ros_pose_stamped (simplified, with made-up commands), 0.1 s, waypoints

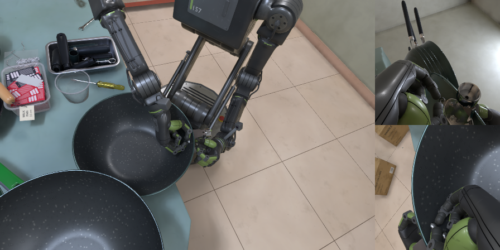R 475 160 81, -43 77 -48, 77 3 -63, 0, tips 18 35 106, 19 56 108, 6 44 68, -10 41 60, -21 40 55. L 469 182 64, 46 -74 49, -75 -62 -23, 0, tips 17 -36 107, 19 -55 108, 6 -44 66, -10 -41 59, -21 -40 53. Camera 849 244 750, -53 -15 -83, -48 86 16
right_pose: {position: {x: 0.4746, y: 0.1603, z: 0.0805}, orientation: {x: -0.694, y: -0.510, z: -0.064, w: 0.505}}
right_gripper: {position: 0.0000}
right_thumb: {thumb_x: 0.0181, thumb_y: 0.0354, thumb_z: 0.1060}
right_index: {index_x: 0.0188, index_y: 0.0561, index_z: 0.1081}
right_middle: {middle_x: 0.0062, middle_y: 0.0437, middle_z: 0.0676}
right_ring: {ring_x: -0.0096, ring_y: 0.0410, ring_z: 0.0602}
right_little: {little_x: -0.0211, little_y: 0.0400, little_z: 0.0547}
left_pose: {position: {x: 0.4695, y: 0.1815, z: 0.0642}, orientation: {x: 0.403, y: -0.301, z: 0.804, w: 0.317}}
left_gripper: {position: 0.0000}
left_thumb: {thumb_x: 0.0171, thumb_y: -0.0356, thumb_z: 0.1066}
left_index: {index_x: 0.0193, index_y: -0.0550, index_z: 0.1080}
left_middle: {middle_x: 0.0064, middle_y: -0.0440, middle_z: 0.0661}
left_ring: {ring_x: -0.0101, ring_y: -0.0415, ring_z: 0.0591}
left_little: {little_x: -0.0214, little_y: -0.0403, little_z: 0.0534}

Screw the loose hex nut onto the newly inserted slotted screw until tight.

right_pose: {position: {x: 0.4749, y: 0.1600, z: 0.0805}, orientation: {x: -0.693, y: -0.509, z: -0.062, w: 0.507}}
right_gripper: {position: 0.0005}
right_thumb: {thumb_x: 0.0184, thumb_y: 0.0377, thumb_z: 0.1050}
right_index: {index_x: 0.0195, index_y: 0.0536, index_z: 0.1069}
right_middle: {middle_x: 0.0062, middle_y: 0.0437, middle_z: 0.0675}
right_ring: {ring_x: -0.0096, ring_y: 0.0411, ring_z: 0.0604}
right_little: {little_x: -0.0207, little_y: 0.0399, little_z: 0.0546}
left_pose: {position: {x: 0.5218, y: 0.1998, z: 0.0643}, orientation: {x: 0.458, y: -0.344, z: 0.762, w: 0.302}}
left_gripper: {position: 0.0002}
left_thumb: {thumb_x: 0.0181, thumb_y: -0.0376, thumb_z: 0.1056}
left_index: {index_x: 0.0197, index_y: -0.0521, index_z: 0.1065}
left_middle: {middle_x: 0.0064, middle_y: -0.0440, middle_z: 0.0672}
left_ring: {ring_x: -0.0102, ring_y: -0.0414, ring_z: 0.0592}
left_little: {little_x: -0.0214, little_y: -0.0404, little_z: 0.0544}
